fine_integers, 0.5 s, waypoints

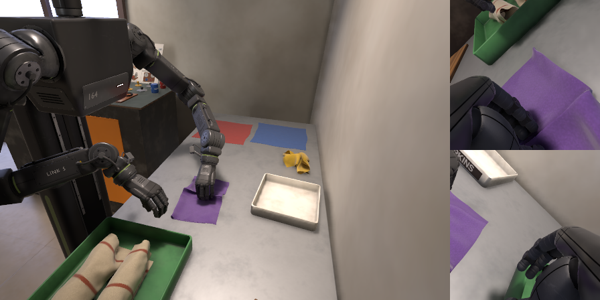R 308 -125 892, 15 0 -99, 99 0 15, 30, tips 12 18 104, 18 61 105, 4 61 105, -11 61 102, -23 63 91. L 380 60 813, 0 -2 -100, -5 100 -2, 13, tips 12 -21 104, 17 -46 106, 3 -47 105, -11 -45 102, -23 -46 92. Base. Camera 627 -608 1383, -21 85 -48, 97 26 3
30796,-12545,89158,21437,21465,1549,3042,1240,1795,10427,1763,6114,10478,355,6081,10492,-1062,6082,10235,-2283,6295,9133,37985,6040,81307,783,-31395,332,1325,1205,-2076,10447,1744,-4609,10577,303,-4713,10535,-1053,-4460,10220,-2331,-4604,9168,0,0,0

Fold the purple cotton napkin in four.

30812,-12537,89157,21435,21464,1543,3077,1236,1804,10427,1767,6119,10476,348,6169,10443,-1059,6087,10232,-2279,6300,9130,37969,6081,81057,787,-31386,364,0,1422,-4148,10021,1719,-3389,10212,391,-3674,10372,-1061,-3797,10222,-2332,-4103,9168,-7,2,1
